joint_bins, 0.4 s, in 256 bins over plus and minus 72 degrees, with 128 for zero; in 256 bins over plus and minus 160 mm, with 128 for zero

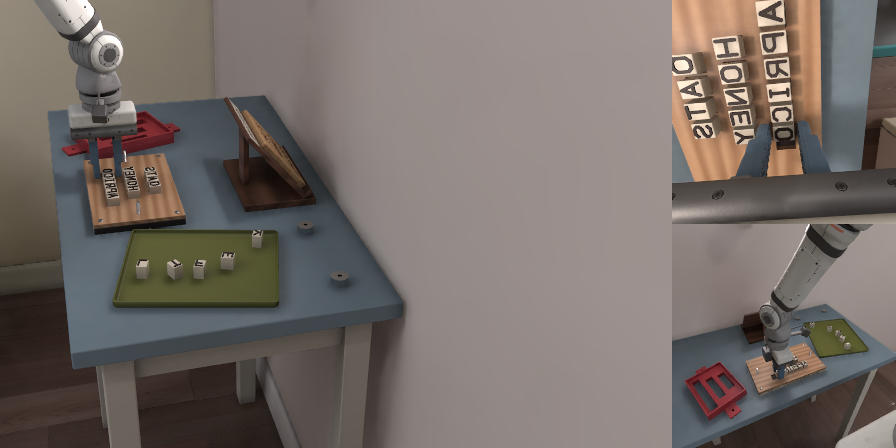R joints -31 24 124 0 31 120, 425 218 895, 0 0 -100, -100 0 0, 26. Torso joints 496. Base. Camera 368 -1226 1596, 28 82 -49, 95 -30 5

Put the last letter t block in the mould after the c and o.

128 125 128 128 132 128 60 128 128 128 128
